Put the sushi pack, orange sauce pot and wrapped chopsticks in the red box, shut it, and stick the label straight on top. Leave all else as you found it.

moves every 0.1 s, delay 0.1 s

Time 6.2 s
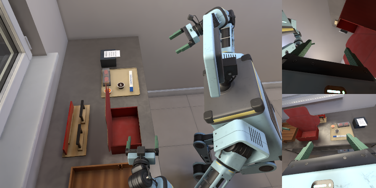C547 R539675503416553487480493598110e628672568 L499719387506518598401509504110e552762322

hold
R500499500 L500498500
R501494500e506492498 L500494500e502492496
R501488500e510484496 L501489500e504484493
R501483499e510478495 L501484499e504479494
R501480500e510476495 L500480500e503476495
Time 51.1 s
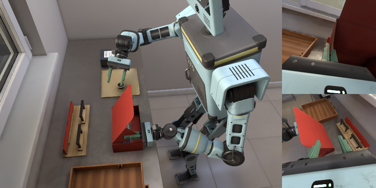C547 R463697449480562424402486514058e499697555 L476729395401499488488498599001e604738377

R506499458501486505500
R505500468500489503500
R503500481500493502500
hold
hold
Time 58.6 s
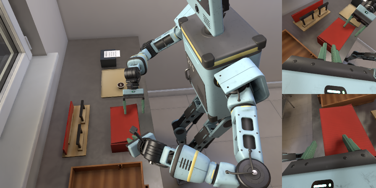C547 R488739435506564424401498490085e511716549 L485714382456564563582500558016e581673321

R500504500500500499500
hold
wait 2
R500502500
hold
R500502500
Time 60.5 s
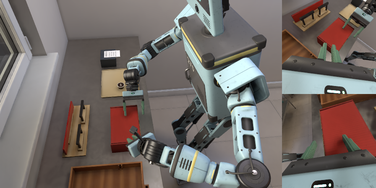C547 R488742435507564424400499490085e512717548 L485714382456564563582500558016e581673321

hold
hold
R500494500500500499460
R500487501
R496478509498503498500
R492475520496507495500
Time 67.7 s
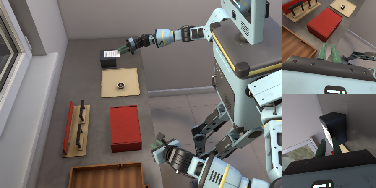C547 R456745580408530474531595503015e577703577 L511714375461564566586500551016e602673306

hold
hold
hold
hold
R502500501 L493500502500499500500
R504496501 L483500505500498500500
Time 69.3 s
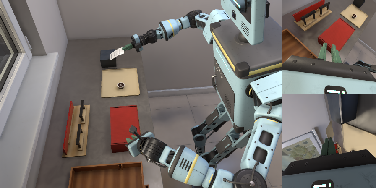C547 R466726559409531474532595503000e587682590 L484714382454564561580500560016e579679317

R508492448
R508493447500499498500
R507493446
R507491447
R507492447500500499500
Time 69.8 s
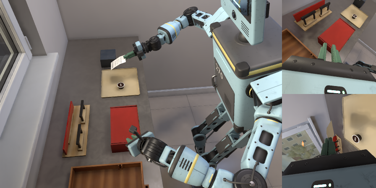C547 R470721530409533473533594503000e579679589 L484714382454564561580500560016e579679317

R507492447
R507493446500499499500
R507495446
R507497447
R507499447500500499500
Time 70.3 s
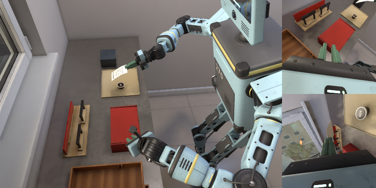C547 R474717501410534473534594503000e567690579 L484714382454564561580500560016e579679317

R507501446
R507502445
R506501446500500499500
R507501447
R507502447
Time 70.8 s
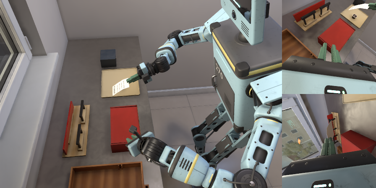C547 R478717471410535473536593503000e554705558 L484714382454564561580500560016e579679317

R507502446501500499500e481513451
R507501446e483509450
R507501447e487508450
R507501449
R506501452500499499500
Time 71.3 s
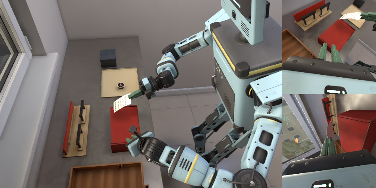C547 R482718442411536473536593504000e545712531 L484714382454564561580500560016e579679317

R505501464
R503501478
R502500490
hold
R500500500
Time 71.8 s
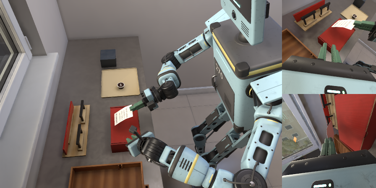C547 R484718425411537473537593504000e543713515 L484714382454564561580500560016e579679317

hold
R500501500 L500501501500500500504
R500505501 L496503505500502500500
R500510501 L492506511499504500500
R500517502500501500500 L485511520499507500500
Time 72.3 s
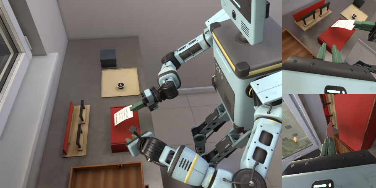C547 R484719425411537473537593504000e543714515 L483714383455564562581500559020e578680317

R500523503 L479515528499511499500
R501525503 L475519533498512499500
R502522503 L474519535498512499500
R503519501e504504503 L477519535498513499500
R503516500 L479517534498513499500
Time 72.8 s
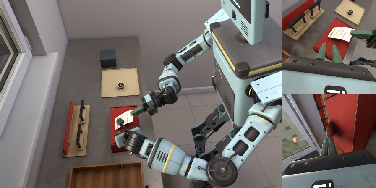C547 R485730426411537473537593504000e547718517 L472723398468567567590500543020e561686333

R503515500 L484515533498512499500
R503515500 L488513533498511500500
R503511501 L493512532498511500500
R502506500 L495511530498511500500
R500503500 L497512524498509500500
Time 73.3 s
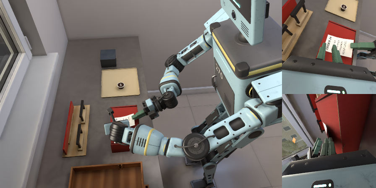C547 R486738426411537473537593504000e549720517 L464731417485569571598500520020e546687358

R500501500 L498512517499506500500
L498511508
L499507503499501500500
L500504500
hold
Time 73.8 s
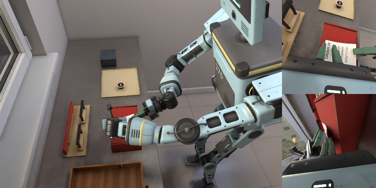C547 R486739426411537473537593504000e550720517 L463737425493571570600500510020e542686373

hold
hold
L500503500
L500505500
L500506500
L500506500
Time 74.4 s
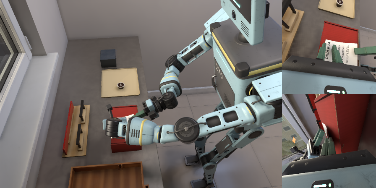C547 R486739426411537473537593504000e550720517 L463738425493571570600500510020e542686374

L500506500
L500506500
L500508500
L500509500
L501508500
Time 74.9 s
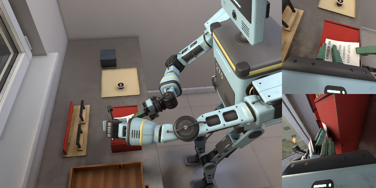C547 R486738426411537473537593504000e550720517 L463740425492570571600501510020e542687376

hold
hold
R500500500499500499513 L500507500
hold
L500506500
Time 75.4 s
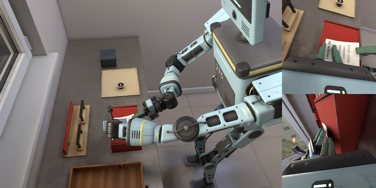C547 R486739426411537473537593504002e550720517 L463740425492570571600501510020e542687375

L501505500
R499499500
hold
hold
hold
